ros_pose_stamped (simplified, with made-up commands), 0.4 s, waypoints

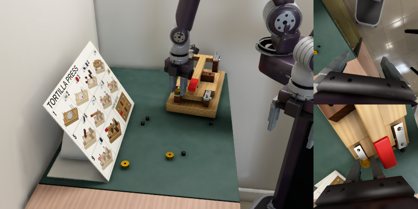R 246 -449 950, 0 0 -100, -17 99 0, 32. L 350 14 1056, 0 0 -100, 0 100 0, 94. Base. Camera 1078 224 1602, -61 -57 -56, -68 73 -1
right_pose: {position: {x: 0.2457, y: -0.4488, z: 0.9503}, orientation: {x: 0.085, y: -0.996, z: 0.001, w: 0.001}}
right_gripper: {position: 0.0320}
left_pose: {position: {x: 0.3501, y: 0.0140, z: 1.0563}, orientation: {x: 0.000, y: -1.000, z: 0.000, w: 0.000}}
left_gripper: {position: 0.0940}
base: {forward: 0.0000, left: 0.0000, turn_left: 0.000}

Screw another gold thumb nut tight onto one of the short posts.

right_pose: {position: {x: 0.2460, y: -0.4490, z: 0.9506}, orientation: {x: 0.551, y: -0.835, z: 0.003, w: -0.001}}
left_pose: {position: {x: 0.3502, y: 0.0142, z: 1.0563}, orientation: {x: 0.000, y: -1.000, z: 0.000, w: 0.000}}
base: {forward: 0.0000, left: 0.0000, turn_left: 0.001}
